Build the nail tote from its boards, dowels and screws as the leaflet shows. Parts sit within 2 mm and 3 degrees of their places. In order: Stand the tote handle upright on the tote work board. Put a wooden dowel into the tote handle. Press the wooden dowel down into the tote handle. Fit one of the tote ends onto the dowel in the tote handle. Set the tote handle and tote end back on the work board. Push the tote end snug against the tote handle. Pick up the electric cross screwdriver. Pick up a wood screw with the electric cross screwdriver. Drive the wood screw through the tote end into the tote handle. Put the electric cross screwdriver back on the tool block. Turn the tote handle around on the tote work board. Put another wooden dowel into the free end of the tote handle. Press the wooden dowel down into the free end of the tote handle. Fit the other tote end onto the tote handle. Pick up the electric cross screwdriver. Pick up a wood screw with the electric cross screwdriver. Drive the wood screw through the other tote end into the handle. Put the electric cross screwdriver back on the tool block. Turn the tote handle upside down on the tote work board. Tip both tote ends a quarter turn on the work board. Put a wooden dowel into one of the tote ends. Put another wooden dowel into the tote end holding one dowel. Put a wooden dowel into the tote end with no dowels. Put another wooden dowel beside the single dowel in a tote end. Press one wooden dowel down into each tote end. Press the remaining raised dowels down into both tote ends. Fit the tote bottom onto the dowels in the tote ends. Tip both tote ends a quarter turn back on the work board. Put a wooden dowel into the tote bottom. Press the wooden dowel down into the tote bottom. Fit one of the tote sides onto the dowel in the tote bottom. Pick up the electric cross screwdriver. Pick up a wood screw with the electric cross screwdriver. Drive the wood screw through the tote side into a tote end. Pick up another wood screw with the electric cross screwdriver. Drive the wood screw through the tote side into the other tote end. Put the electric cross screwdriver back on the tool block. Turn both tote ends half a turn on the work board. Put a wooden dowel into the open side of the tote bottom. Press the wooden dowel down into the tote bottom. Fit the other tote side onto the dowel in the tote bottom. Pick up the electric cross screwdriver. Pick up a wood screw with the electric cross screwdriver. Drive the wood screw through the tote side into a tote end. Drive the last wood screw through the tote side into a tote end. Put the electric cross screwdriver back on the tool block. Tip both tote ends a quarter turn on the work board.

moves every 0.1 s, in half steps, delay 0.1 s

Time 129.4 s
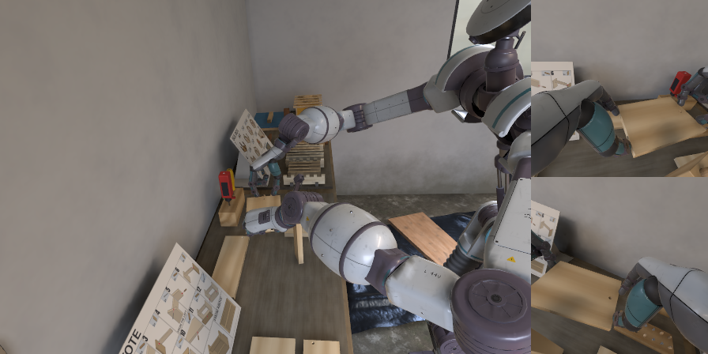C529 R486660516499596473400500506022t516530652i522591655m509554591e591636612 L485662463499583556600501501038t522482654i521401654m508446593e579615338

R498406470496486502500 L518410519504500498500
R499410469496484499500 L519412518504500498500i506506501
R503418461496484499500 L521420509504500498500
R510436446494486501500 L528438494506500499500i507507500e515470481
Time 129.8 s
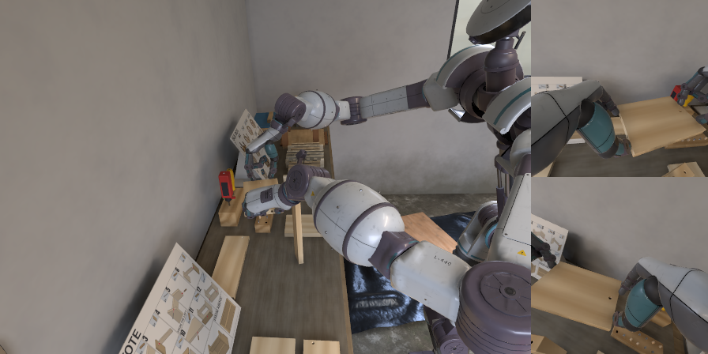C529 R485642515500596473400501500022t516530652i522591655m509554591e585627612 L487644462496582556600501507038t522482652i521400655m508446593e579610336

R518458427496486502500 L536460475506500499500t506500501
R527478409496486502500 L544480455506502499500i507508500
R533492398497486500500 L548494446506502499500
R536498395497486500500e465508457 L548500444506502499500t505500500
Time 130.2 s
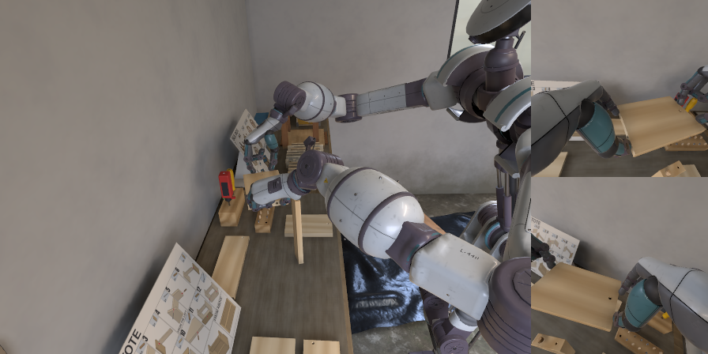C529 R487632507502596473400500495023t515529652i522590655m509554591e579623607 L492635454493582557599501512038t523482653i521401654m508446593e586604329

R530496406494486501500e469504459 L542500454506502499500
R525498425494488501500 L533500472504504498500t504500500
R518500445 L523500493504506498500i507508500
hold
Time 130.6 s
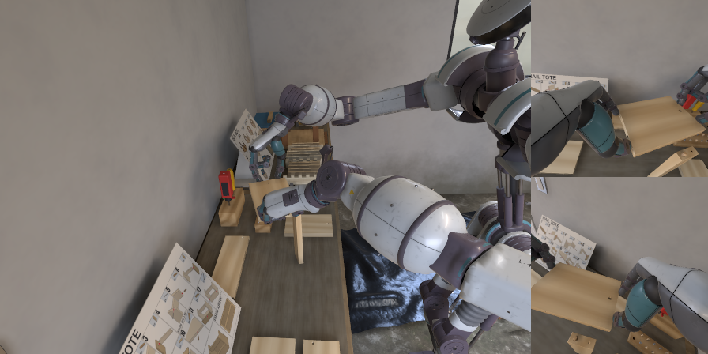C529 R492632492503597474400501490023t515529652i522590655m509554591e574624601 L500635440490582557599500517038t522482653i521401655m508446593e600599321

L507500521i507509500
R505502478 Lt503500501
hold
hold
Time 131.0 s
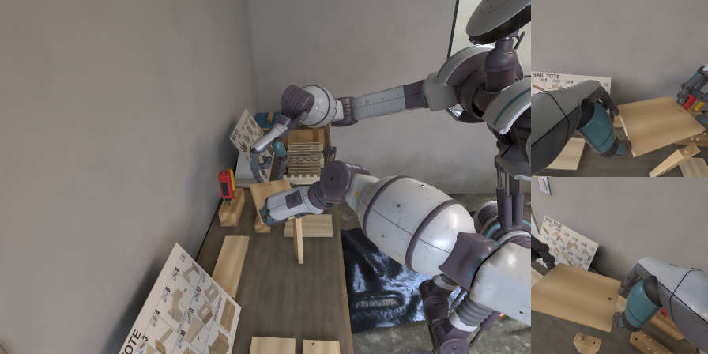C529 R493632491503597474401500490023t515529652i522590655m509554591e573624600 L501635438490582557598500518039t522482653i521401654m508446593e602598319

R516502480 L513500526
R529504483 L524502527i507510501
R547504484494496498500 L540502530503512500500t503500500
R560504486 L552502531
